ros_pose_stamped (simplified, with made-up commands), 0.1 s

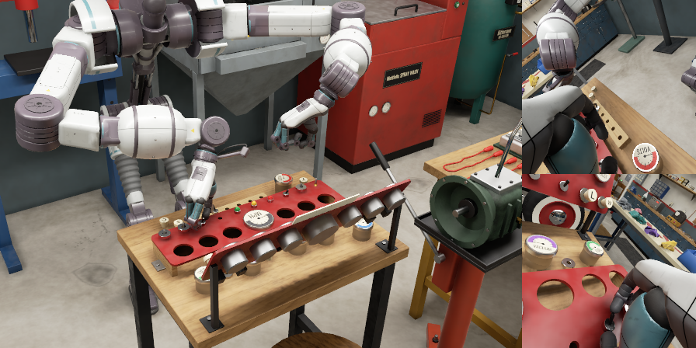R 712 -99 872, 4 -6 -100, 67 -74 7, 17, tips 24 31 133, 26 84 135, 9 53 89. L 631 240 982, 1 -1 -100, 16 99 -1, 16, tips 24 -33 134, 26 -83 135, 9 -54 93. Base. Camera 1916 -585 1806, -75 42 -51, 47 88 3
right_pose: {position: {x: 0.7117, y: -0.0994, z: 0.8722}, orientation: {x: 0.932, y: 0.362, z: 0.007, w: 0.036}}
right_gripper: {position: 0.0168}
right_thumb: {thumb_x: 0.0242, thumb_y: 0.0314, thumb_z: 0.1333}
right_index: {index_x: 0.0256, index_y: 0.0838, index_z: 0.1354}
right_middle: {middle_x: 0.0087, middle_y: 0.0534, middle_z: 0.0887}
left_pose: {position: {x: 0.6311, y: 0.2397, z: 0.9821}, orientation: {x: 0.081, y: 0.997, z: -0.005, w: 0.003}}
left_gripper: {position: 0.0155}
left_thumb: {thumb_x: 0.0243, thumb_y: -0.0327, thumb_z: 0.1336}
left_index: {index_x: 0.0256, index_y: -0.0833, index_z: 0.1355}
left_middle: {middle_x: 0.0087, middle_y: -0.0541, middle_z: 0.0926}
base: {forward: 0.0000, left: 0.0000, turn_left: 0.000}

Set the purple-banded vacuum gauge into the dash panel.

right_pose: {position: {x: 0.7117, y: -0.0994, z: 0.8742}, orientation: {x: 0.932, y: 0.362, z: 0.007, w: 0.036}}
right_gripper: {position: 0.0161}
right_thumb: {thumb_x: 0.0247, thumb_y: 0.0329, thumb_z: 0.1337}
right_index: {index_x: 0.0255, index_y: 0.0842, index_z: 0.1353}
right_middle: {middle_x: 0.0087, middle_y: 0.0538, middle_z: 0.0923}
left_pose: {position: {x: 0.6308, y: 0.2395, z: 0.9819}, orientation: {x: 0.081, y: 0.997, z: -0.005, w: 0.003}}
left_thumb: {thumb_x: 0.0245, thumb_y: -0.0325, thumb_z: 0.1328}
left_index: {index_x: 0.0257, index_y: -0.0831, index_z: 0.1356}
left_middle: {middle_x: 0.0087, middle_y: -0.0542, middle_z: 0.0925}
base: {forward: 0.0000, left: 0.0001, turn_left: 0.000}
